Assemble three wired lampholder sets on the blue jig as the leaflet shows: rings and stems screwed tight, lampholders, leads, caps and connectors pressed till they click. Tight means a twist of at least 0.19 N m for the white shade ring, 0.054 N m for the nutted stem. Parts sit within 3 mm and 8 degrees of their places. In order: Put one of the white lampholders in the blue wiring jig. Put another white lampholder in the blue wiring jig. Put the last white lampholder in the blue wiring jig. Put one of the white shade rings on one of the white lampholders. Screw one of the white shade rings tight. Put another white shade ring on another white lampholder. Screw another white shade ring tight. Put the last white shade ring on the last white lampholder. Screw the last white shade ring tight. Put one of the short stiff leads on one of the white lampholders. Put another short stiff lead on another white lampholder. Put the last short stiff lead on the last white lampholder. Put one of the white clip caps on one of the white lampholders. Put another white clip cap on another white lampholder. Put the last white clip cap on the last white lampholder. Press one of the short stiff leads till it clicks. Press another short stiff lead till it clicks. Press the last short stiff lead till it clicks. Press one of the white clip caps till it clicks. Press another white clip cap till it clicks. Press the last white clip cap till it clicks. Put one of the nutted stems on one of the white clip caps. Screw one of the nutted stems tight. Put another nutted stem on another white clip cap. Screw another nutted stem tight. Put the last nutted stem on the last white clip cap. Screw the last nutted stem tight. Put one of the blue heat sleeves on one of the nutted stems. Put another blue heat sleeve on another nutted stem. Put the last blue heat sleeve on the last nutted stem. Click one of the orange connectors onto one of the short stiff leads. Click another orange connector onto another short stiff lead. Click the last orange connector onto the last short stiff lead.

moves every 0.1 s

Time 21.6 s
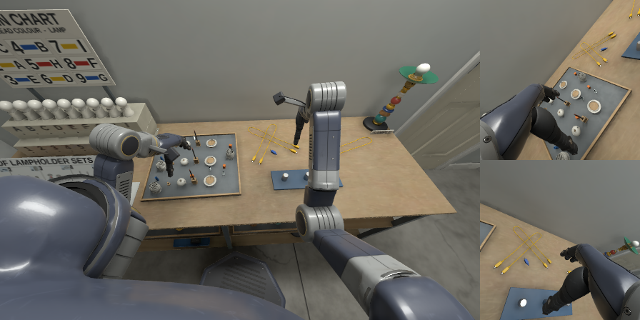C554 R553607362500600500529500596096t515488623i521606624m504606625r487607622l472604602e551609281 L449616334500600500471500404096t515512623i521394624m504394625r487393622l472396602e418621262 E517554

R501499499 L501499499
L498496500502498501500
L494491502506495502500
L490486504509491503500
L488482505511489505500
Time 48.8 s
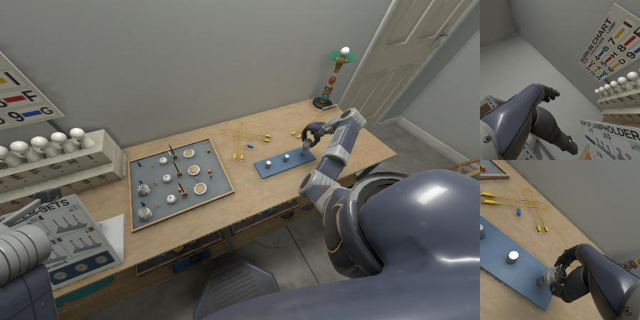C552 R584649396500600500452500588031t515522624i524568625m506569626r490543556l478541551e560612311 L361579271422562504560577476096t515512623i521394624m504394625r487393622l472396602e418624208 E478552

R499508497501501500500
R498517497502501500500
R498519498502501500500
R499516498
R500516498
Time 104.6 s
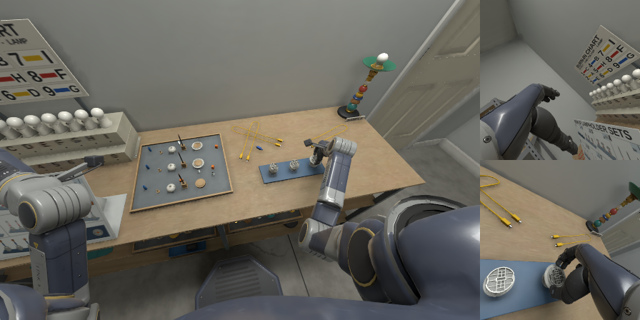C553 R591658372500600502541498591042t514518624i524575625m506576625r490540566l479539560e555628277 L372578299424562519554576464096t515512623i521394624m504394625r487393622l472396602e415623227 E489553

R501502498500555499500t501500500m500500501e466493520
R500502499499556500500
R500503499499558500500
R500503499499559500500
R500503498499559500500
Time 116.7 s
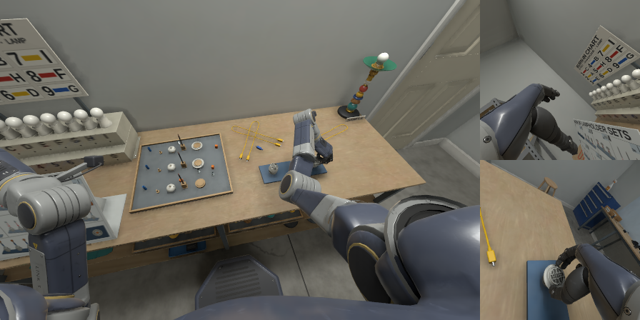C553 R591657371502600499593498463043t515518624i524575625m506576626r490540566l479539560e544610305 L372578299424562519553576464096t515512623i521394624m504394625r487393622l472396602e415623226 E489553

R500496498500453501500m501499499
R500498498500443500500
R500499499500441500500
R501500500500442500500
R501499500501443500500e525514467
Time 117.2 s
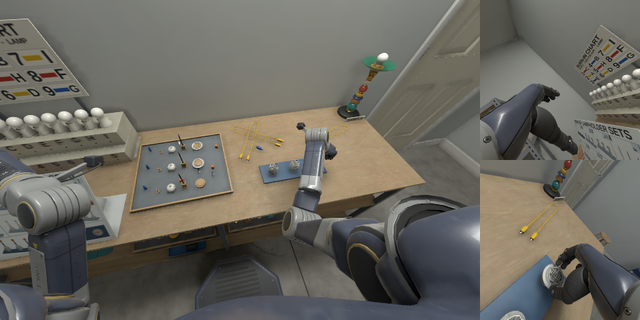C553 R591657371501600500581499558042t515518624i524575625m507575625r490540566l479539560e547625283 L372578299424562519554576464096t515512623i521394624m504394625r487393622l472396602e415623226 E489553

R501499499501444500500e535509474
R501500498501445501500e538503484
R500500500501445501500e542497495
R501501499500445501500e544491505
R503501498500443501500
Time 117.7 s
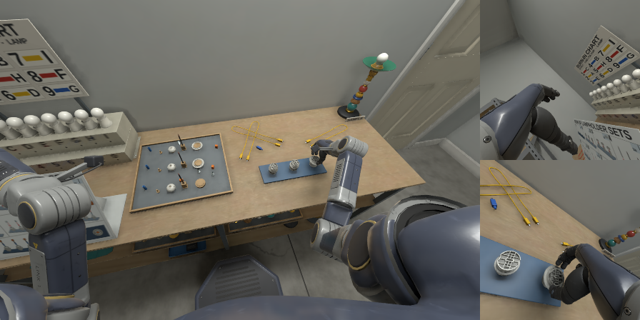C553 R591657371501600501490499600042t515518624i524575625m507575625r490540566l479539560e567626277 L372578299424562519554577464096t515512623i521394624m504394625r487393622l472396602e415623226 E489553

R503500499500441501500
R502499499500442501500
R502498499500444501500
R502499499500456502500
R501503498500478501500
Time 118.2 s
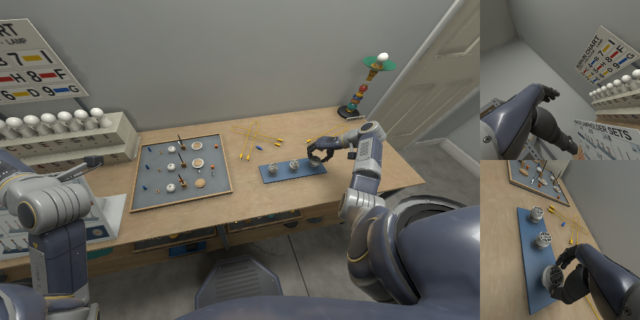C553 R591657371499600501411498545042t515518624i524575625m507575625r490540566l479539560e584610294 L372578299424562519553577464096t515512623i521394624m504394625r487393622l472396602e414623226 E489553

R500506498500504500500
R500503498500529500500
R500502498500547500500m499501501
R500502499499556500500
R501502499499559500500
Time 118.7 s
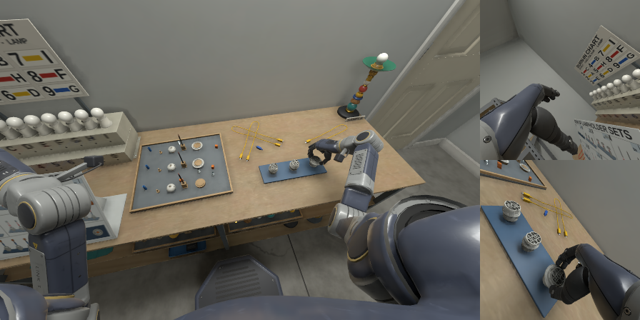C553 R591659371499600501447499585042t515518624i524575625m506575625r490540566l479539560e576621283 L372578299424562519554577464096t515512623i521394624m504394625r487393622l472396602e415623227 E489553

R500502499500559500500e461522473
R500502499500559500500e456515484
R501502499500557500500t501501501e456508496
R502502499500556499500m500500501e459502506
R502502498500557499500e461496517
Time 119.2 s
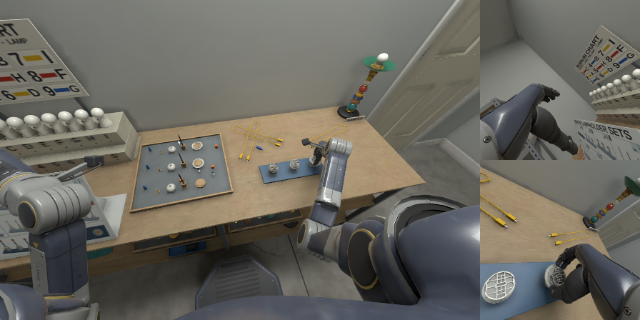C553 R591659372501600502548498588042t515518625i524575625m506575625r490540566l479539560e554628277 L372578299424562519554576464096t515512623i521394624m504394625r487393622l472396602e415623227 E489553

R501502498500557500500e466490526
R500503499499558500500
R501503499499560500500t501500500
R501503499500560500500
R501503499500559500500
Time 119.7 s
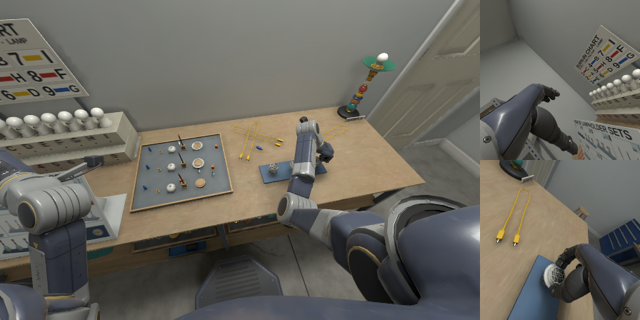C553 R591659372501600501600499499042t515519625i524575625m506576625r490540566l479539560e542618296 L372578299424562519554576464096t515512623i521394624m504394625r487393622l472396602e415623227 E489553

R500502499499544499500
R500502498499520499500t501499499
hold
Rm500499500
R501502498500501501500
